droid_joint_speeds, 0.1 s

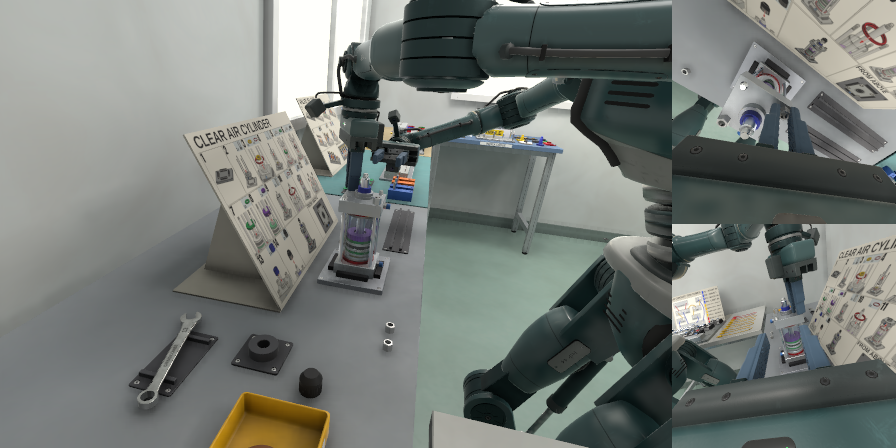R joints 29 68 -51 85 -12 71 -112, 424 -256 967, 12 99 -1, 99 -12 0, 40. L joints 87 -5 -92 66 88 -87 -88, 475 -94 950, 1 1 -100, 35 -94 0, 12. Torso joints 417. Base. Camera 376 608 1143, 16 -92 -37, -98 -20 7

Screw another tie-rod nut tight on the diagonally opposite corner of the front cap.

[0.00, -0.01, 0.00, -0.01, -0.01, 0.00, 0.00, 0.63, -0.05, 0.04, 0.06, 0.02, -0.03, 0.01, -2.27, 1.00, 0.004, 0.000, 0.000, 0.00]
